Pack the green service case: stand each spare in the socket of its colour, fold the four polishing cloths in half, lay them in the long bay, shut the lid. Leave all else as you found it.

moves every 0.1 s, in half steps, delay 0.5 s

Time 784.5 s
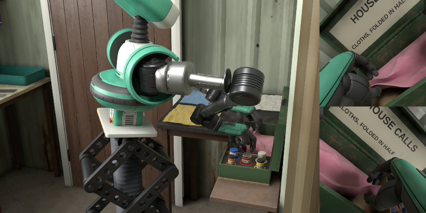C520 R580666577540591486588458478021t515529624i524565626m506565626r490540566l478539559e565587524 L596665622540591486419542540021t515471625i523436625m507435625r490460566l479461559e505622706

R489468505502500508500 L491466504504500509500
R493476504501500506500 L490468502504500509500
L494480501
hold
hold
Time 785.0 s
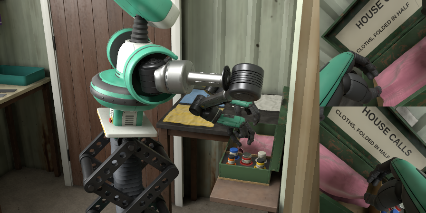C520 R577658578535593487590462477021t515529624i524565626m506565626r490540566l478539559e564582520 L593658623536593487417538541021t515471625i523436625m507435625r490460566l479461559e506617709

R505494505503500503500t500498500i500502500m500502500 L505494505501500504500t500502500i500497500m500497500
R512488509504500507500t500492500i500508500m500508500 L512490509502500508500t500508500i500492500m500492500
R520480516505500511500t500487500i500513500m500513500 L522484515505500511500t500513500i500487500m500487500
R525476519506500515500t500484500i500516500m500516500 L527480518505500513500t500516500i500484500m500484500
R528470522506500517500t500487500i500513500m500513500 L530474522506500517500t500513500i500487500m500487500e528460496
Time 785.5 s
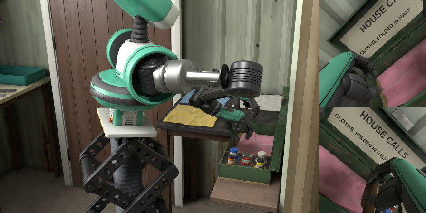C520 R576653578531594488591467477021t515529624i524565626m506565626r490540566l478539559e563580518 L591652624530595489415532542021t515471625i523436625m507435625r490460566l479461559e507612710

R526466525506500517500 L528468522506500517500e527456494
R520458522508500515500 L521458520506500515500
R512452518507500513500 L512454518505500513500
R507450513505500511500 L506452515505500511500
R507450513503500512500 L505450513504500509500
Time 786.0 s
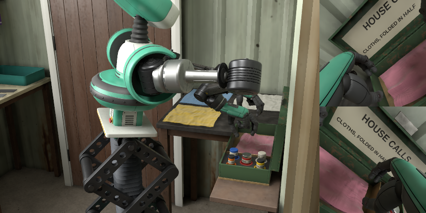C520 R579650582524597491594475476047t515516625i524578626m506578626r490540566l478539559e561577515 L595649627523597492413525543047t515484625i523422625m507422626r490460566l479461559e511608709

R508450515503500512500 L507450513504500509500
R508452515505500511500 L507452513503500512500
R507456511504500509500 L505456513502500510500
R504464509502500508500 L505464511504500507500
R502474508501500506500 L503474505503500505500
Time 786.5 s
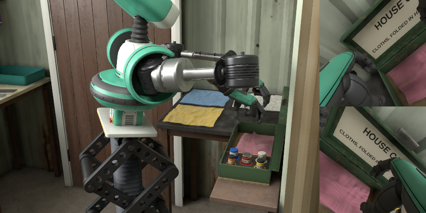C520 R583639587511599497596489475062t515508625i524585626m507586626r490540566l478539559e559572513 L599639632510599496411511543062t515492625i523415625m507415625r490460566l479461559e516598708

R501482506 L503482503
L500492502500498502500
R500496500 L500496502
R500498500
hold
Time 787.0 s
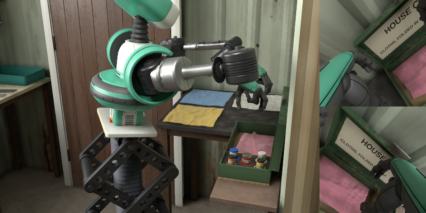C520 R584629590502600500597498474062t515508625i524585626m507586626r490540566l478539559e558567512 L600628635503600499410503544062t515492625i523415625m507415625r490460566l479461559e519592707

R500500500
hold
B499500504
B499501513
B499501526
B499501539
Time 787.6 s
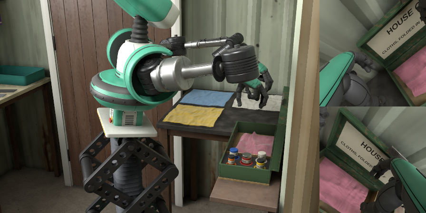C520 R585625591500600500597500474062t515508625i524585626m507586626r490540566l478539559e558567513 L601625636500600500410500543062t515492625i523415625m507415625r490460566l479461559e520591706

B498501552
B497501562
B497501570
B497501575
B497501578
B497501578
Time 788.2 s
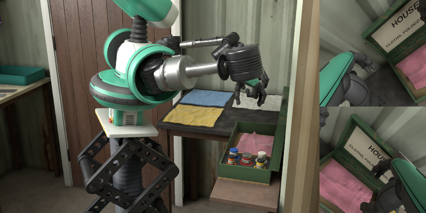C520 R585625599500600500598500481062t515508625i524585626m507586626r490540566l478539559e563567519 L598625645500600500407500537062t515492625i523415625m507415625r490460566l479461559e512591709

B497501575
B497501570
B498501562
B498501552
B498501540
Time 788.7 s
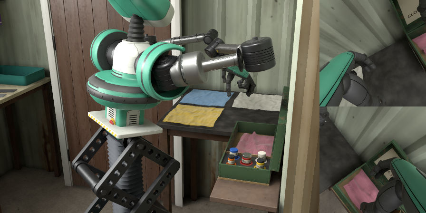C520 R579625628500600500600500506062t515508625i524585626m507586626r490540566l478539559e578567545 L581625675500600500401500512062t515492625i523415625m507415625r490460566l479461559e481591716

B499501527
B500500513
hold
hold
hold
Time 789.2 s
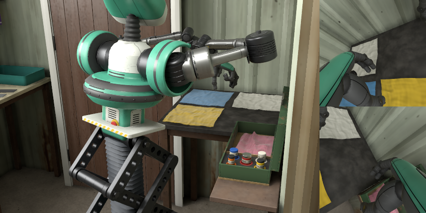C520 R568625653500600500596500530062t515508625i524585626m507586626r490540566l478539559e587567572 L558625700500600500401500488062t515492625i523415625m507415625r490460566l479461559e452591716

hold
hold
R499506506500496500500t500496500i500504500m500504500 L494506501500496500500t500505500i500495500m500495500
R499512513500490500500t500490500i500510500m500509500 L488512501500490500500t500510500i500490500m500490500
R499520521500482500500t500486500i500511500m500514500 L480520501500484500500t500515499i500485500m500486499
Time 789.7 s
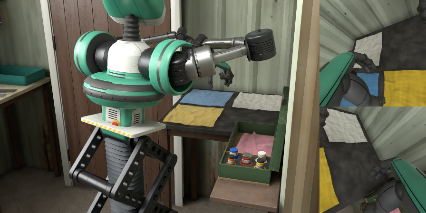C520 R565625658500600500594500534062t515508625i524585626m507586626r490540566l478539559e588567578 L553625704500600500401500483062t515492625i523415625m507415625r490460566l479461559e446591715

R498524525500478500500t500484498i500512499m500516499 L472526503500478500500t500516498i500485499m500484500
R497530531500474500500t500489498i500508499 L466532504500474500500
R498534533500472500500i500505500 L464534504500472500500i500496499
R498536535502470500500i500505499 L464536506500470500500
R498536535502470500500 L464536504500470500500
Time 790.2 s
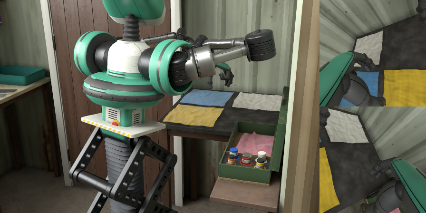C520 R565627659500600500593500537071t515504625i524590626m507590626r490540566l478539559e588567579 L551627704500600500402500480072t515496625i524409625m507409626r490460566l479461559e445592715

R499536537502470500500 L464536504500470500500
R499534537502470500500 L464536504500472500500
R498534535502472500500 L464536504500472500500
R498536535500472500500 L464536504500470502500
R498536535500470500500 L464534504500470502500e485508499
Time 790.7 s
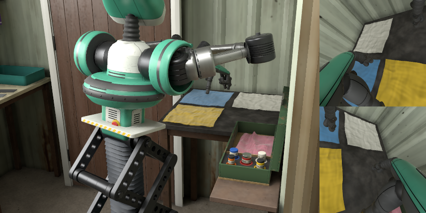C520 R565635667500600500581500558096t515488623i524604625m507606625r490540566l478539559e588571581 L543635705501600500409501458096t515512623i524394624m507394626r490460566l479461559e438595716

R498534535500470502500 L464536504500470500500
R498534535502470501500 L464536506500472500500
R498534535502470500500 L464536504500472500500
R498536535502472500500e495508524 L464536504500470500500
R498536535502472500500 L464536504500470500500
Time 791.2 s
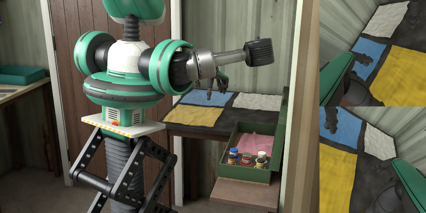C520 R564644677501600500563500577096t515488623i524606624m507606625r490540566l478539559e589575585 L534644706501600500423501436096t515512623i524394624m507394626r490460566l479461559e432599715

R497538531502474500500 L468538503500474502500
R500542525500478500500 L474544504500478502500
R499548515500486500500 L486550501
R500552508 L494554499498496500500
R500550502 L498548500e501512496
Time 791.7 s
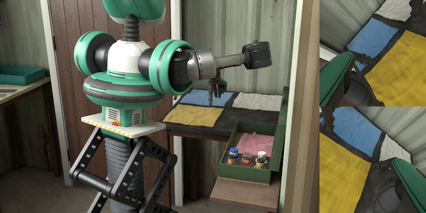C520 R564654686500600500540500591096t515488623i524606624m507606625r490540566l478539559e588578590 L524654707501600501443501418096t515512623i524394624m507394626r490460566l479461559e428603714

R500542500 L498540500500500500500
R500530500 L500530500
R500522498 L500522498
L500510500
L500502500
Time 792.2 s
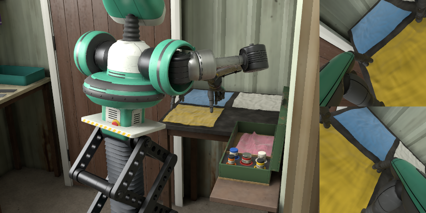C520 R563664692500600500525500597096t515488623i524606624m507606625r490540566l478539559e587583595 L519664708500600501457501410096t515512623i524394624m507394626r490460566l479461559e426608712

hold
hold
R500500500
hold
R502500501 L502500500
